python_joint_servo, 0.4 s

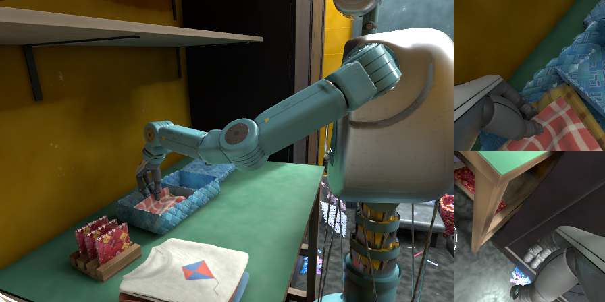R joints 0 93 -74 126 -14 -34 102, 141 -401 733, -34 0 -94, 94 0 -34, 42, tips 15 18 124, 21 75 126, 4 75 125. L joints 63 26 -47 58 45 -66 12, 644 257 851, -17 2 -98, -97 14 18, 0, tips 15 -37 126, 21 -51 126, 5 -51 127. Torso joints 309. Base. Camera 83 973 1258, 38 -88 -30, -92 -38 -5
right.servo_j([0.005, 1.631, -1.289, 2.206, -0.241, -0.596, 1.787])
right.gripper.move(0.042)
right.move_thumb(0.015, 0.018, 0.124)
right.move_index(0.021, 0.075, 0.126)
right.move_middle(0.004, 0.075, 0.125)
left.servo_j([1.092, 0.446, -0.818, 1.005, 0.786, -1.161, 0.205])
left.gripper.move(0.000)
left.move_thumb(0.015, -0.037, 0.126)
left.move_index(0.021, -0.051, 0.126)
left.move_middle(0.005, -0.051, 0.127)
torso.move(0.309)
base.move(0.000, 0.000, 0.000)

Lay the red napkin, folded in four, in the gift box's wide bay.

right.servo_j([0.005, 1.631, -1.289, 2.206, -0.240, -0.595, 1.786])
right.move_thumb(0.015, 0.018, 0.125)
left.servo_j([1.017, 0.491, -0.802, 1.112, 0.730, -1.044, 0.262])
left.move_thumb(0.016, -0.050, 0.122)
left.move_index(0.021, -0.042, 0.123)
left.move_middle(0.005, -0.044, 0.124)
